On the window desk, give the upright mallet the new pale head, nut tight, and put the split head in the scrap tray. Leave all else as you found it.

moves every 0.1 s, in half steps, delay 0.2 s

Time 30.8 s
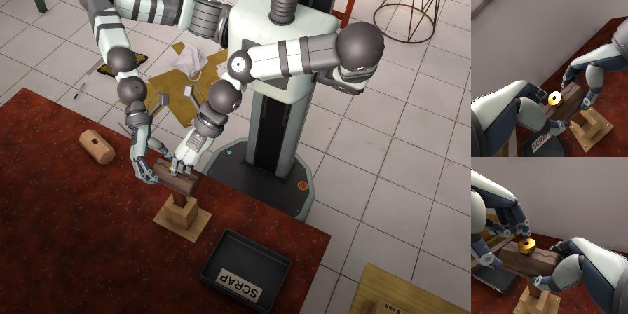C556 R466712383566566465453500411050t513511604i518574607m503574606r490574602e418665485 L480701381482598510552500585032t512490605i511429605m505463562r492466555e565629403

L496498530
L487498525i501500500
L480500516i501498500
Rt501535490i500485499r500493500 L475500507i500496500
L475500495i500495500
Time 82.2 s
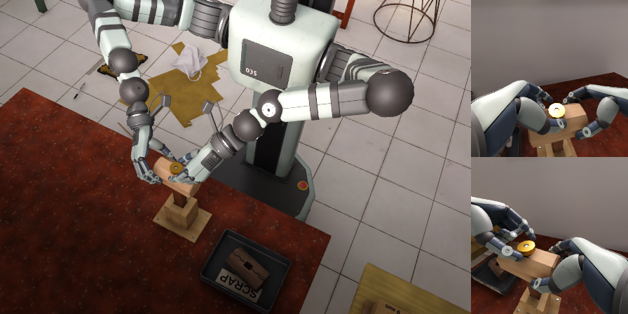C556 R467712383566566464452500412050t513507605i518569605m504569605r489567601e418666484 L476703377433571524534501594025t512487605i513435606m505464562r492466556e580642386

hold
L503500503t500495500i500503500
L501500504502498501500t500494499i500505499
L501500504t501482496i501517496m500500498r500500498
Lt501500500i500502500m500500501r500499500
Lt500503501i499499501m500500501r500500501
Lt501487498i501511498m500499500r500500499
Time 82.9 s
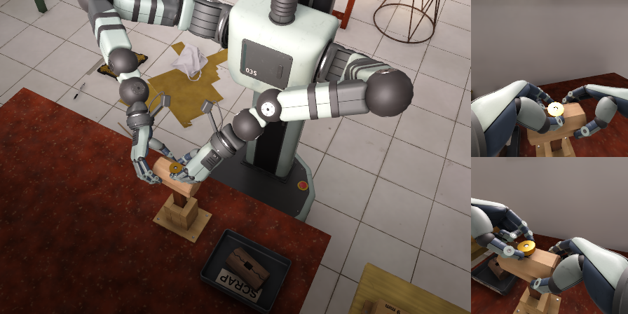C556 R467712382566566464452500412050t512506605i517569605m504569605r490567602e418666484 L476703378433570524534500594014t512481604i513443604m505464561r492466555e580642387

Lt503471490i504526490m500500497r500500497
Lt504463483i506532483
Lt504465484m500500497r500500498
L501498502500502500500t503463483i505533483m500500497r500500498
L501498502500512500500r500500498
L502498499500522500500m500500497r500500498
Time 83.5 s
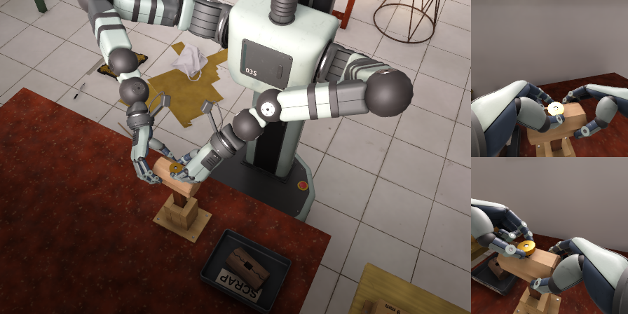C556 R467712383566566464452500412050t512506605i517569605m504569605r490567602e418666484 L476703378433570524533500594012t514479604i513445604m505464559r492466552e580642387

L502498499500528500500r500500498
L502498499500528500500
L500498500500528500500m500500498r500499498
L498498501500526500500
Rt500535492i500481497m500488497 L499498502501518502500
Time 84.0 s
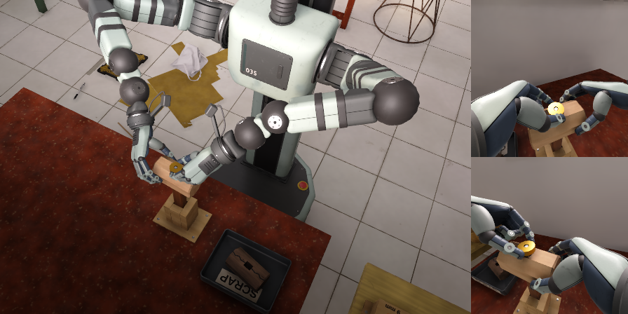C556 R467712383566566464452500412050t512506605i517569605m504569605r490567602e418666484 L476703378438571535549500587013t515480605i513445604m506463555r492466549e584646384

Lm500499499r500499499
hold
hold
L501498502500500500500
hold
hold
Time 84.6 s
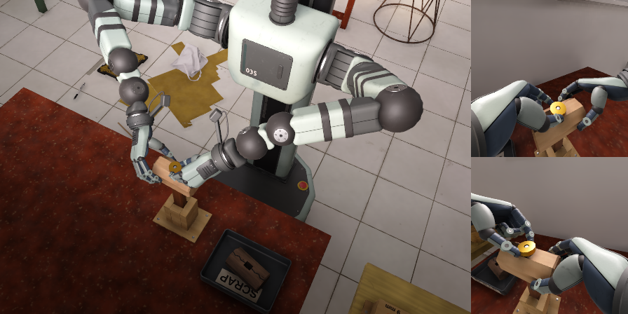C556 R466712383566566464452500412050t512506604i517568605m504569605r489567602e418666484 L476703377443570542560500580011t513478604i513446604m506463553r492464547e586649382

hold
Lt503467485i505528486
L499498504t501484495i502513495
Lt500501500i499500500
Li500499500
hold
Lt501500500i501500500
Rt501535492 Lt500501500i500499500
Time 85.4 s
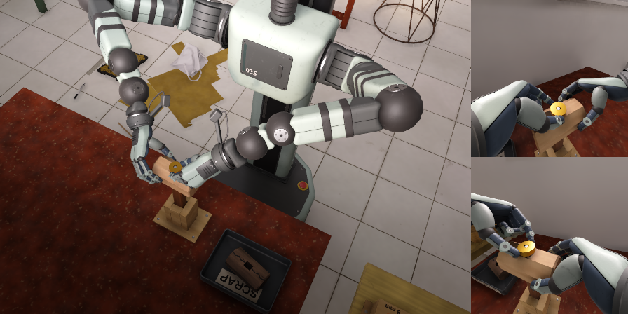C556 R467712383566566464452500412050t512506604i517568605m504569605r489567602e418666484 L476703377443571542560500580015t512481604i513444604m506462553r492464547e586648382

Lt501504499i500495500m500500501r500501501
Lt501504500i500493501m500501505r500501504
Lt501502500m500501506r500501504
Lm500501506r500501505
L500500500500512500500t500502500i500496500m500500504r500501504
L498500499500526500500i500497500m500500503r500501503
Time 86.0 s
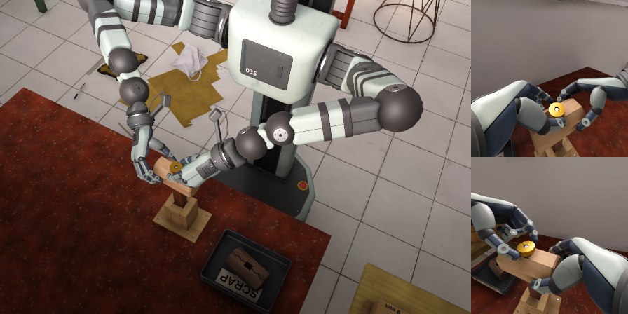C556 R467712383566566464452500412050t512506604i518568605m504569605r490567602e418666484 L476703378443570542560500580022t513485604i513437605m506464558r492465551e586648382

L498500499500526500500r500500502
hold
hold
hold
hold
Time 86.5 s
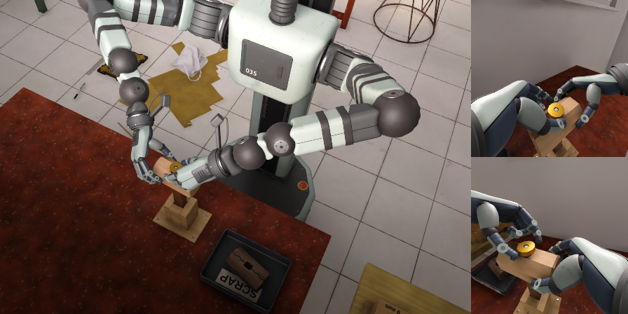C556 R467712382566566464452500412050t512506604i518568605m504569605r490567602e418666484 L476703378450570550571500571025t513487604i513434605m506464562r492466555e585651381

Rt502535492m500489498
Lt500496500i500504500
hold
L503498503t501486498i501514498m500500499r500500499
Lt500499500i500502500m500500501r500500501
L502498501t500503500i500502500
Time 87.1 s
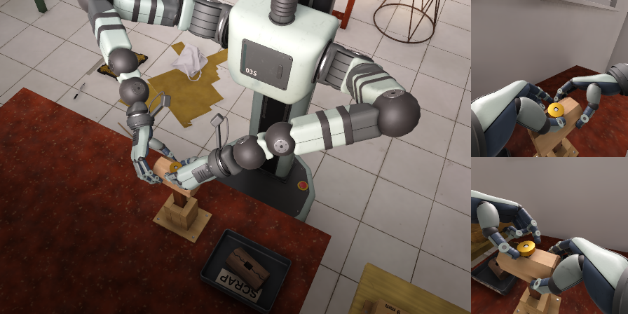C556 R467712383566566464452500412050t512506604i518569605m504569605r490567602e418666484 L476703378450570550571500571019t513483604i513438605m506464562r492466555e585651381

Lt501492499i501508498m500499500r499500500
Lt502476493i503523492m500500498r500500497
Lt503464485i505532484m500500497
Lt504465484i506532483m500500497
Lt505464484i506533483m500500497r500500498
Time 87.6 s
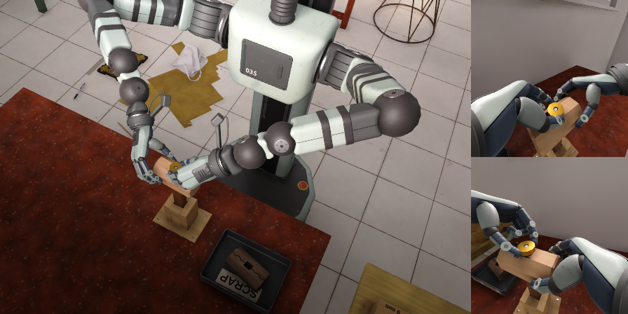C556 R467712382566566464452500412050t513506604i518569605m504569605r490567602e418666484 L476703378450570550571500571012t513480604i513445604m506463561r491466554e585651381

L502498499499504498500m500500497r500500498
L500498500499516498500r500500498
L500500500500524500500t505464483m500500497r500500498
L498500501501528502500
L499500502500528500500m500500498r500500498
L499498502500528500500
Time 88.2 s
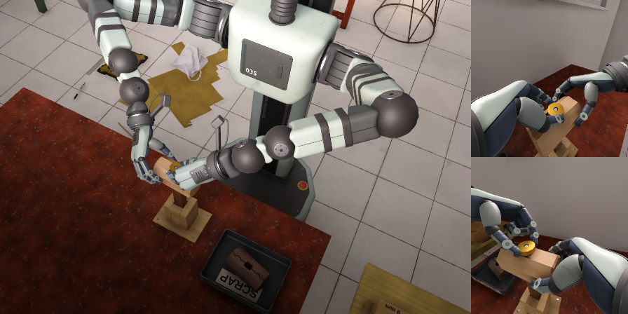C556 R467712383566566464452500412050t513506604i518569605m504569605r490567602e418666484 L476703378455571554577500564012t513479604i513446605m506463556r492466551e584652381

L499498502500522500500t502463483m500499498r500499498
hold
L503498503
hold
L503498503502502499500t500463482i506531483r500499499
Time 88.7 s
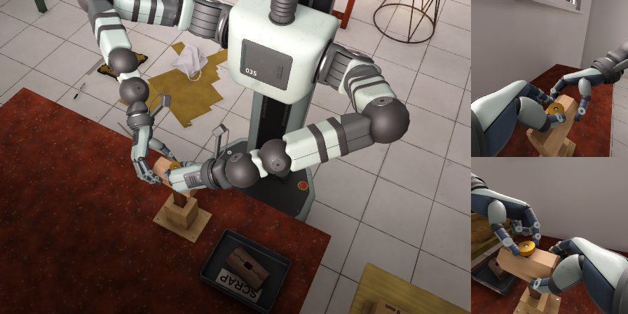C556 R467712383566566464452500412050t513506604i518569605m504569605r490567602e418666484 L475703378466571562588500548012t516480604i513447604m506463553r492465548e581654379

hold
Rt501534493r501495499
L501498504500508500500
L501498502500520500500
L501498502500524500500
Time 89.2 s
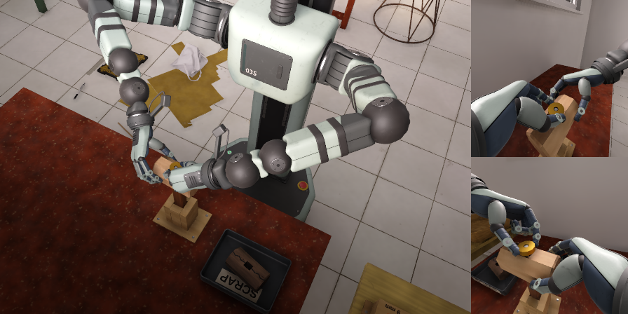C556 R467712383566566464452500412050t513506604i518569605m504569605r490567602e418666484 L475703378466571562588500548012t516480604i513446604m506462553r492464547e581654379

Lt499463482
hold
hold
L501498504502510499500
L501498504502516499500t497463482
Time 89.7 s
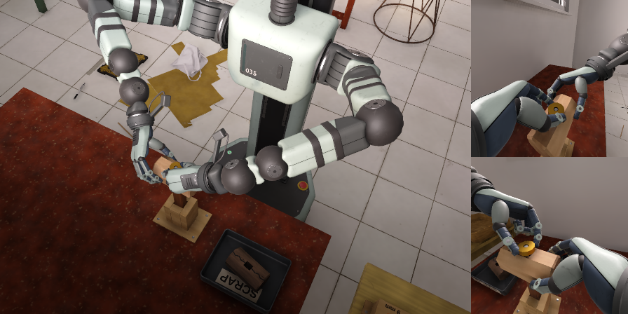C556 R467712383566566464452500412050t513506604i518569605m504569605r490567602e418666484 L475703377472571565592500539013t517480605i513447604m506462553r492464547e578655379

hold
hold
hold
Rt500518498i500491499m500494499r500497500 L503498503499498498500t496480494i503518494
Rt500499500i500499500m500499500r500499500 L503498503499494498500t500501500i500501500
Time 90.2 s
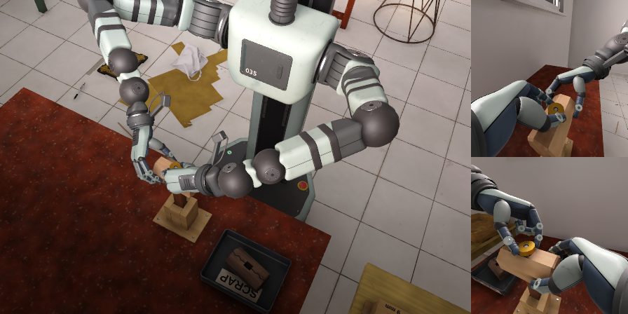C556 R467712383566566464452500412050t513506604i518568605m504569605r490567602e418666484 L475703378476570567594500533013t517480605i513446604m506462553r492464547e577656379

Ri500501500m500501500r500501500 L505498503500494500500i500499500
L507494502t500499500i500501500
Rt500501500i500501500m500501500r500502500 L515478495t500499500i500501500
R499498504t500499500i500503500m500503500r500503500 L528460490500500500500t500501500i500500499
R479492515t500496500i500507500m500506500r500508500 L550450485502492499500t499505499i500496499m500500501r500500501
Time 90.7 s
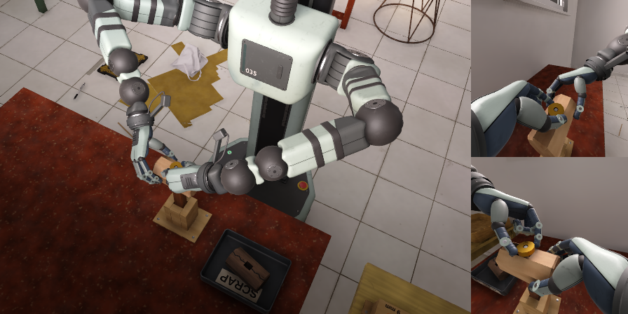C556 R467712382566566464452500412055t513503604i518570605m504570605r489568602e418666484 L476702378474571566593500537016t517482605i512443605m506462553r492464547e578655379

R456484528t500494500i500509500m500509500r500510500 L567448486504486501500t498507499i500490500m500501505r500501504
R438474537t500493500i500510500m500511500r500511500 L579448491505480503500t497508500i500487501m500502506r500502505
R432466539t500493500i500510500m500510500r500510500 L581454492505476503500t497509500i500487501m500501506r500502506
R441466534t500496500i500506500r500507500 L569464494504480501500t498510500i500488500m499500505e577498519
R456472526 L549474496502486501500t498510500i500488500r500500503
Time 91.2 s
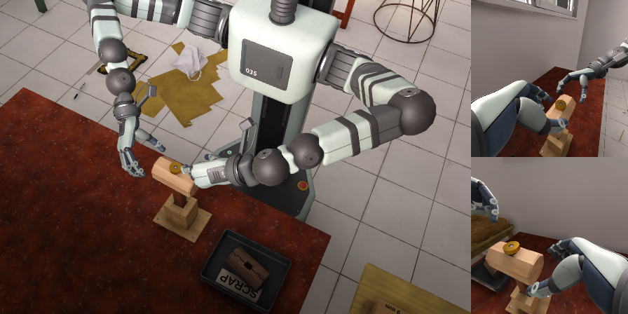C556 R457709388565566464452500412074t513496604i518582606m504581605r489581602e417668493 L490689375465568564588500547028t515489604i512433605m506464558r492466551e593650382

R475484514 L525486499t499508500
L510496499500498500500i500496500
Lr500500501
hold
hold
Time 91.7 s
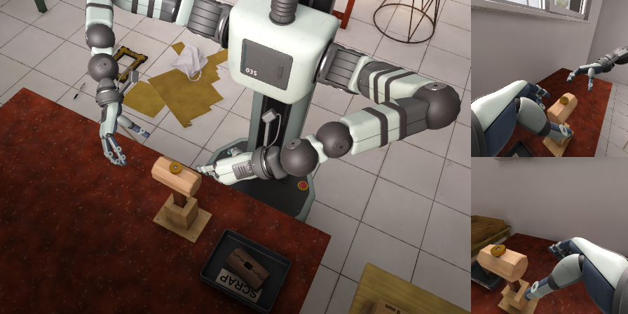C556 R448704393566566464452500412081t512493604i518586605m504586605r489586602e417670501 L499685374459567562583500555047t513502604i512419605m505464562r492466555e605650386

hold
hold
hold
hold
hold
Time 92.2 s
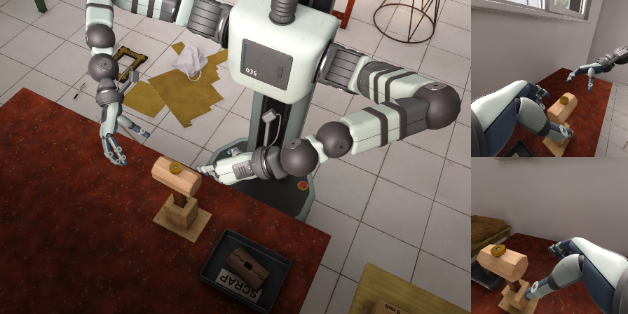C556 R448704393565566464452500412081t512493604i518586605m504586605r489586602e417670501 L499685374459567562584500555047t513502604i512419605m505464562r492466555e606650386

hold
hold
hold
hold
hold
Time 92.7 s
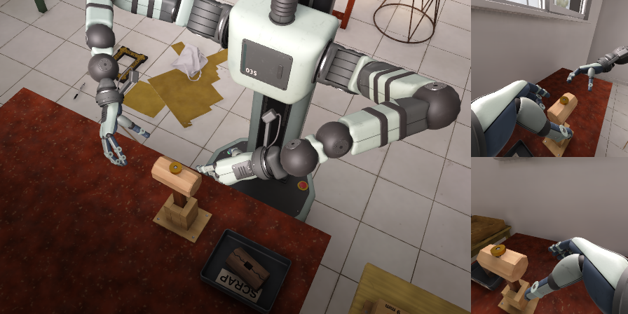C556 R448704393565566464452500412081t512493604i518586605m504586605r489586602e417670501 L499685374459567562584500555047t513502604i512419605m505464562r492466555e606650386

done
